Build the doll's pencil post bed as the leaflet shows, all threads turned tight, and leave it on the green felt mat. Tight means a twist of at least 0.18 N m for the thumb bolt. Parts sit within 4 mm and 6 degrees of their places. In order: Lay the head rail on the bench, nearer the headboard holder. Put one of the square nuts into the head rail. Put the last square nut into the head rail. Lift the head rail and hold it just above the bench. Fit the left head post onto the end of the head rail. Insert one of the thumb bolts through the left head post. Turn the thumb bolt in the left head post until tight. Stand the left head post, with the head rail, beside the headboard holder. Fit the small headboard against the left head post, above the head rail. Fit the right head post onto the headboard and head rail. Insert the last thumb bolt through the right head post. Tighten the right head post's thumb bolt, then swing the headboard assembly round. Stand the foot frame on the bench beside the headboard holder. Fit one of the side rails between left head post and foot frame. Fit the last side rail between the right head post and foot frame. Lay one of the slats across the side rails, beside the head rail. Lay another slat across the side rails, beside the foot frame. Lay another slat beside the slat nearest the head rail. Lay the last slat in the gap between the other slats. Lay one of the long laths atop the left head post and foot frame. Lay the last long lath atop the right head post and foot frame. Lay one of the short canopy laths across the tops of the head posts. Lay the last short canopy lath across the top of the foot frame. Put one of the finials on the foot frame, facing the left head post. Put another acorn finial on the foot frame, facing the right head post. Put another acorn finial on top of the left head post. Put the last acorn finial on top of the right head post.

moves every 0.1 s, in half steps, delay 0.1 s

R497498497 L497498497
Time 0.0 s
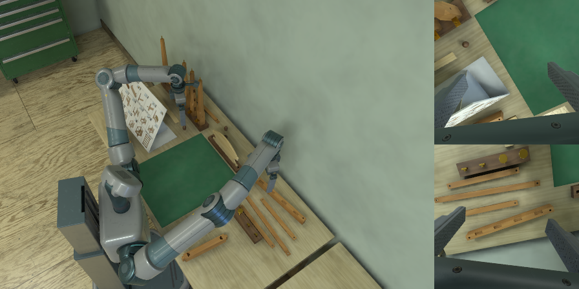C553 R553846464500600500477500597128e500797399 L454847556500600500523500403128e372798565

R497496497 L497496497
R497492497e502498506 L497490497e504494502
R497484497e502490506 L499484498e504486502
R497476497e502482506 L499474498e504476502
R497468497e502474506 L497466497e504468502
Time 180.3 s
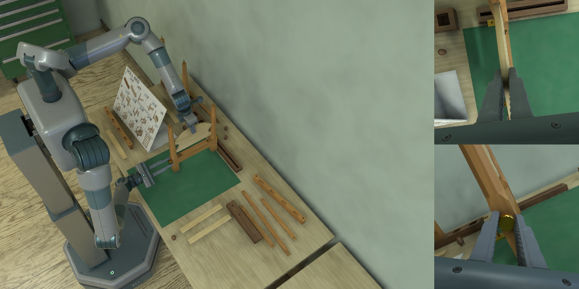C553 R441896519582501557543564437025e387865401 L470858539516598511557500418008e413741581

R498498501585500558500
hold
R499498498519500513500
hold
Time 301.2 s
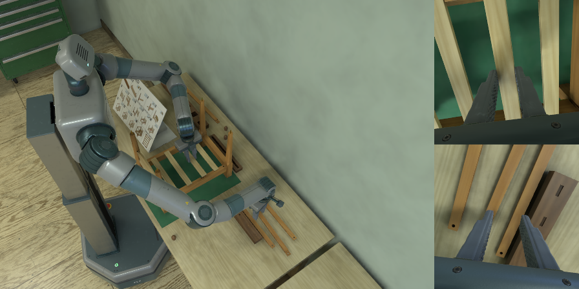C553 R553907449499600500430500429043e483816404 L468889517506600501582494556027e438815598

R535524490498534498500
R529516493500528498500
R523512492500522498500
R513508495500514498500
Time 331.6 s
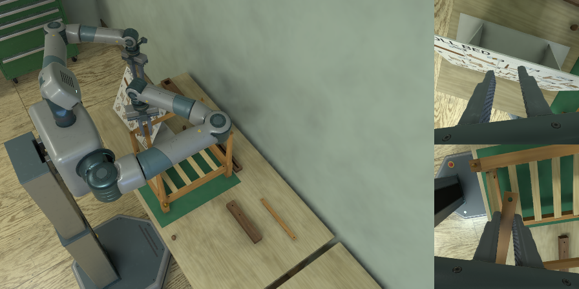C553 R422814499500600499595500532019e497757463 L394843614500600499589500455036e310768606

R426522521500460500500
R444538515500470500500
R466544508499482502500
R484538502
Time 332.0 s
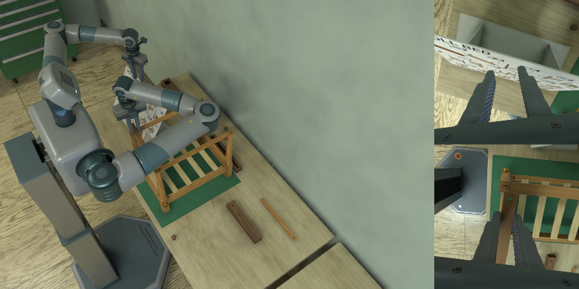C553 R409817503501600499585500553019e488759475 L394843614500600500589500455036e310768606

R494524498
hold
hold
hold
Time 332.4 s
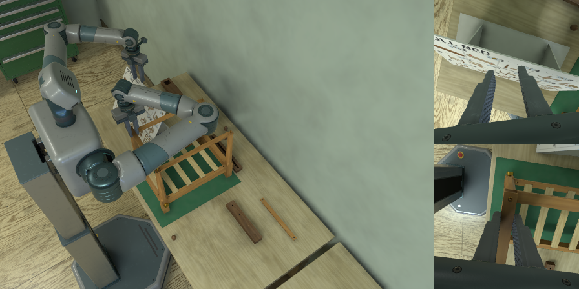C553 R407822503499600499582501557019e487763477 L395843614500600500589500455036e310768606

hold
hold
hold
R503500493 L502496494
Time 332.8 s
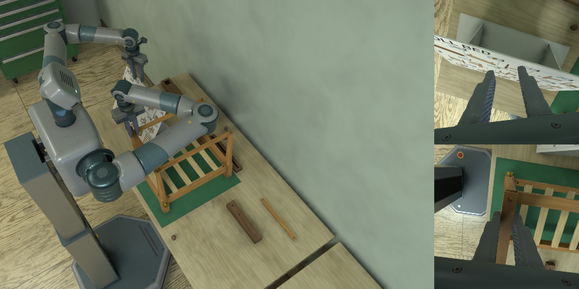C553 R407822503500600499582501557019e487763477 L394843614500600499589500455036e310768606

L503496493
hold
hold
hold
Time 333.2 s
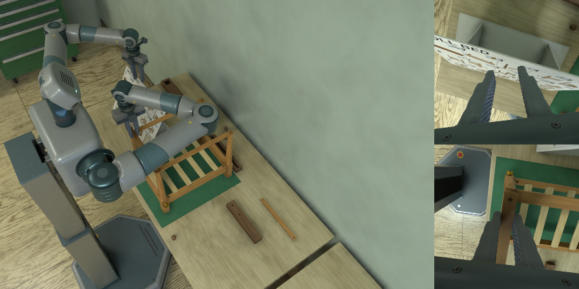C553 R407822503499600499583501556019e487763476 L395843613500600500589500455036e310768606

R499502497
R501504498
R501504498
R501504498
R499506497
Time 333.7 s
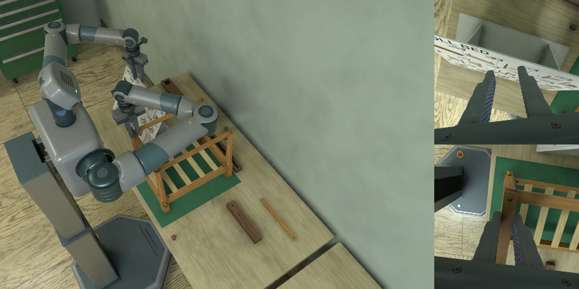C553 R407823503500600499582501557019e487764476 L395843613500600499589500455036e310768606

R499506497
R499508497
R500506496
R500508496
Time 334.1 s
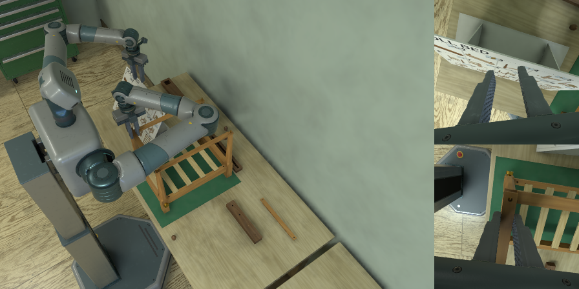C553 R407824503500600499583501556019e487764476 L395843613500600499589500455036e310768606

R499508493498500499500
R499510493
R499510493496500498500
R498510495
